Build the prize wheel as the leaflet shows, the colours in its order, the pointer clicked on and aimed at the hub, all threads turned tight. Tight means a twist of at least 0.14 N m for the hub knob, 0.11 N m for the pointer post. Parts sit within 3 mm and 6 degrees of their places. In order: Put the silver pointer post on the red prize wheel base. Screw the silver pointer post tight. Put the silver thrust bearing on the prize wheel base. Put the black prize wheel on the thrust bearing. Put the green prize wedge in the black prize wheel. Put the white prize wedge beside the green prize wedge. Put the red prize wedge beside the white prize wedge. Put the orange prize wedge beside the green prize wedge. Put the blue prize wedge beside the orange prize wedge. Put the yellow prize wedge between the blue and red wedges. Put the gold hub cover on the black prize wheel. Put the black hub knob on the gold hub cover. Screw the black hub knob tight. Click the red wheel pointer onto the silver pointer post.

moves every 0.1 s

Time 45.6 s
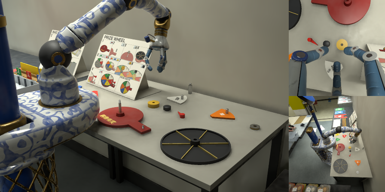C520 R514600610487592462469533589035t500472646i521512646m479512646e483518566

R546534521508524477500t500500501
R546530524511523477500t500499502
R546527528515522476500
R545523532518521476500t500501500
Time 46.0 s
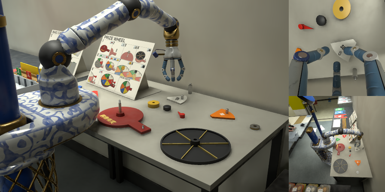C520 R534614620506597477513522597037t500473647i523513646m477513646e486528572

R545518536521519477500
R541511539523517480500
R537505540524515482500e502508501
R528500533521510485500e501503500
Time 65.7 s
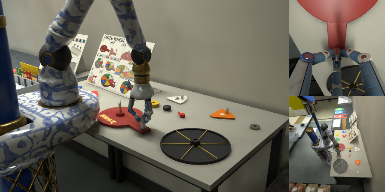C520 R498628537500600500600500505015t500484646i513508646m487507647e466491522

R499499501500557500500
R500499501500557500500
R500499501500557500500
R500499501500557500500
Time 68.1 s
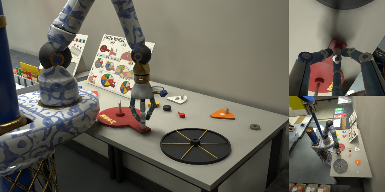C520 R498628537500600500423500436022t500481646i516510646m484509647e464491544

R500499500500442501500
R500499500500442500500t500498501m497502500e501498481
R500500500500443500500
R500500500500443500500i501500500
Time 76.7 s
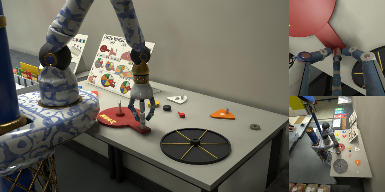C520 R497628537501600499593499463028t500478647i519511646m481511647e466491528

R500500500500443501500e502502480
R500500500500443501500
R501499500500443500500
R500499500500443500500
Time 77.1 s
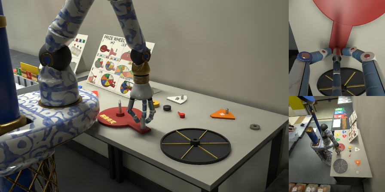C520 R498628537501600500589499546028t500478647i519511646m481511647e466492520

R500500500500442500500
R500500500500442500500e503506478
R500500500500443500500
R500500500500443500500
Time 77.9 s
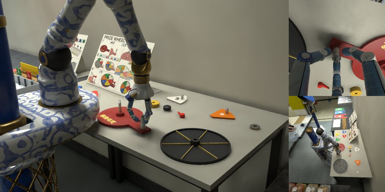C520 R498628537500600500449500586028t500478647i519511646m481511647e468497502

R500500500500442500500
R500500500500442500500
R500500500500447500500e502513479
R500500500500467500500
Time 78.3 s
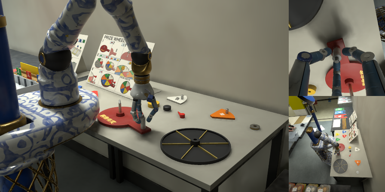C520 R498628537499600500400499507028t500478647i519511646m481511647e469502493

R500500500500488500500
hold
hold
R500500500500502500500t500503500i498499500m503499500
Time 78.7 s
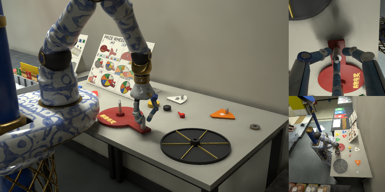C520 R498628537499600500400499497028t500478647i519511646m481511647e469503492

R500501501500503500500t500506500i496498500m504498500
R500501501500503500500m505498500
R500500500500502500500t500506500i496498500m505497500
R500500500500502500500t500501500i496497500m505497500
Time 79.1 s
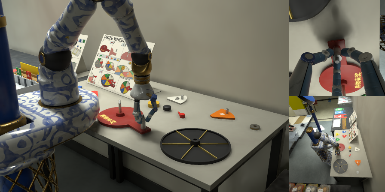C520 R498628537500600500400500500019t500483647i516509647m485509647e470503493

R500500500500503500500i496497500m505497500
R500500500500503500500t500503499i498499499m502499499
R500500500500506500500t500508497i494497496m505497496
R500500500500525500500t500511495i490495494m509494494
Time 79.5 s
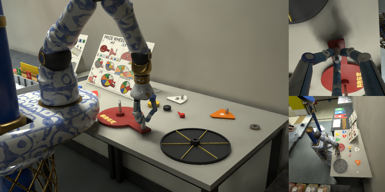C520 R498628537500600500400500506016t500484647i515508647m487508647e470503493

R500500500500546500500t500511495i488494494m511493494
R500499500500556500500
R499499500500557500500e498490519
R499499500500557500500
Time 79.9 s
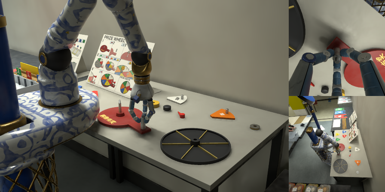C520 R498628537500600500432500573015t500485647i514508646m488507646e469498501

R499499500500558500500
R499499501500557500500
R499499501500557500500
R499499501501558500500
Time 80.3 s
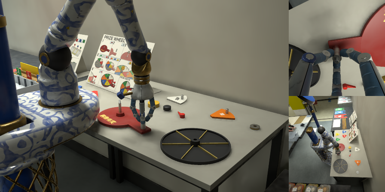C520 R498628537500600500512500599015t500485647i514508646m487507647e468494511

R499499501501557500500
R499499501500557500500e498496516
R500499501500557500500i491493495m511494494
R500499501501558500500
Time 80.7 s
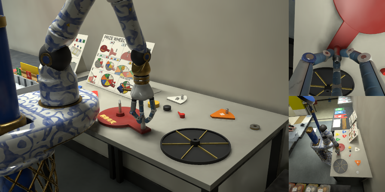C520 R498628537501600500583500556015t500485647i514508646m487507647e467492519

R500499502501558500500
R500499502500557500500
R500499502500557500500
R500499502500557500500
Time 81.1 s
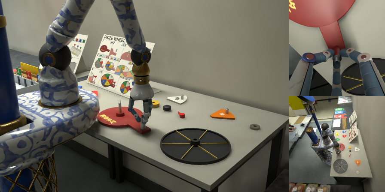C520 R498628537500600500596500473015t500485647i514508646m487507647e466491526

R500499501500557500500
R501499501500557499500
R501499501500557499500
R501499501500557499500e498500512
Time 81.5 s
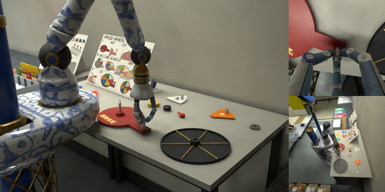C520 R497628537500600499543499409015t500485647i514508646m487507647e466491533

R501499501500557499500
R501499501501558499500
R501499501501557500500
R501499500500557500500
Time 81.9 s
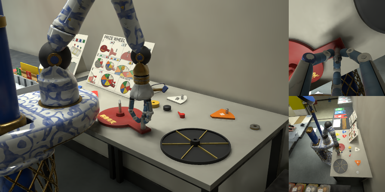C520 R497628537500600500459500409015t500485647i514509647m487508647e465491539

R501499500500557500500
R500499500500557499500
R500499500500553499500e498501514
R500499500500533500500
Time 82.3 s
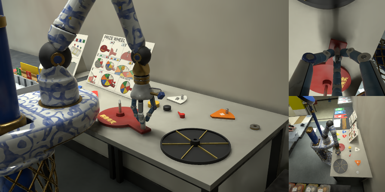C520 R498628537500600500405500470015t500485647i514508647m488508647e465492545

R500499500500512500500
Rt500509496i489493494m510492494
hold
hold
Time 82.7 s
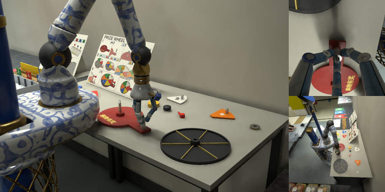C520 R498629537500600500402500480015t500485647i515508647m488508647e465492546

hold
R500498500
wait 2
R500498500500501500500t500507497i492495496m508495496
Rt500502499i497498499m503498499
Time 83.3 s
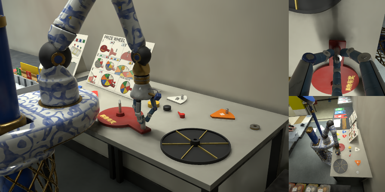C520 R498628537500600500402500481015t500485647i515508647m487508647e464492546

R500498500500499500500t500499500i501500500m499500500
R500498500500492500500t500499500i501501500m499500500
R500499500500475501500t500498499i501501499m498501499
R500499499499459501500t500498499i502501499m498501499
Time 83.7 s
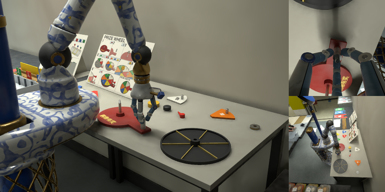C520 R498628537499600500410499457020t500483647i516510647m485508647e464492545

R500500499499453501500t500494500i505502500m495503500
R499500500500451501500i504502500
R500500500500451500500i502501500
R500499500500451500500e500498483
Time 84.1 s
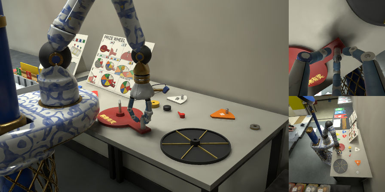C520 R498628537499600499454499411029t500477647i520511647m481511647e465491541

R500499500500451501500
R500499500500454501500
R500500500500472500500
R500500500500490500500
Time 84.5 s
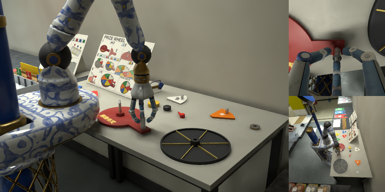C520 R498628537500600499515499401029t500477647i520511647m481511647e465491536

hold
hold
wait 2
R499501500
hold
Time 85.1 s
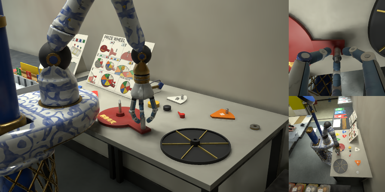C520 R498628537500600499515499401029t500477647i520511647m481511647e465491535

R500500500
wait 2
R500500500501501500500t500504500i498499500m503498500
R500501500501502500500t500506500i496498500m505497500
R500501499500503500500t500506500i496498500m505497500
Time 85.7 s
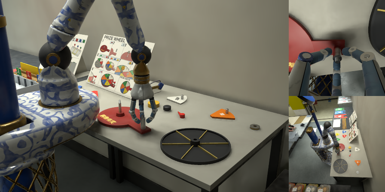C520 R498628537500600499514499401027t500479647i519511647m482510647e466491535

Rt500506499i496498500m505497499
R500499500500502500500t500506499i496497500m505497499
R500499500500503500500t500501500i496497500m501499500
R500500500500503500500t500502499i499499499m502499499
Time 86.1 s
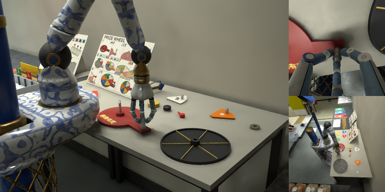C520 R497628537499600499510499400017t500484647i515508647m486508647e466491535

R500500500500506500500t500510495i488494494m513493493
R500500500500522499500t500519490i479488486m522487485
R500499500500538499500
R500499501501546499500t500518490i479489486m521486485
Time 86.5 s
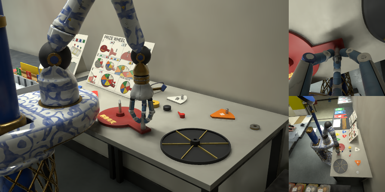C520 R497628537500600499478499402014t500485647i514508646m488508646e465491538

R500499500501548499500t500520489i476487484m523485483
R500499500501548499500t500522487i474485481m525483480
R500499500501548499500t500523486i473485480m527482479
R500498500501547500500i472486480m526482480e498500510
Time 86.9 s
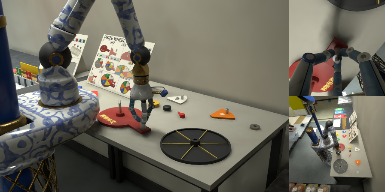C520 R497629537501600501419501441013t500486646i515506646m489509646e465491542

R500498500500544500500m524481481
R500498499500528500500i469489480m522480481
R500498499
Ri467493480m519477482
